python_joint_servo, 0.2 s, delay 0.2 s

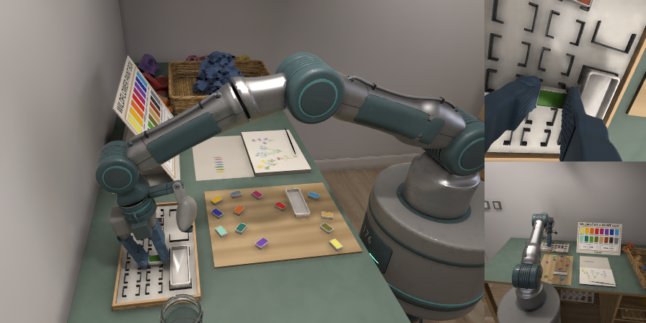R joints -3 63 54 1 76 -86, 708 42 37, -23 1 -97, -97 2 23, 28. Torso joints 161. Base. Camera 651 634 671, -16 -82 -55, -98 17 4
arm.servo_j([-0.053, 1.101, 0.937, 0.022, 1.331, -1.509])
arm.gripper.move(0.028)
torso.move(0.161)
base.move(0.000, 0.000, 0.000)

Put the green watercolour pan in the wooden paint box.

arm.servo_j([-0.051, 1.117, 0.916, 0.022, 1.334, -1.510])
arm.gripper.move(0.025)
